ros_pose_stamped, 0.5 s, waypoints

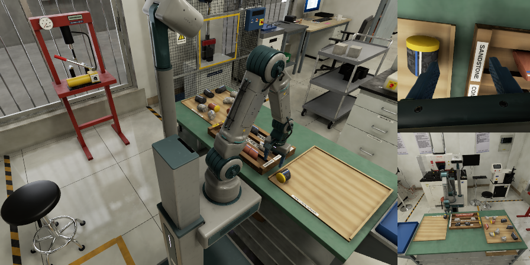R 377 -12 89, 0 0 -100, -21 98 0, 68. Base. Camera -386 -466 886, 46 65 -60, 81 -59 -1
pose: {position: {x: 0.3768, y: -0.0115, z: 0.0888}, orientation: {x: -0.106, y: 0.994, z: 0.001, w: 0.002}}
gripper: {position: 0.0680}
base: {forward: 0.0000, left: 0.0000, turn_left: 0.000}

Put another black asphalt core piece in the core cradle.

pose: {position: {x: 0.3758, y: -0.0780, z: 0.0871}, orientation: {x: 0.025, y: 1.000, z: 0.000, w: 0.002}}
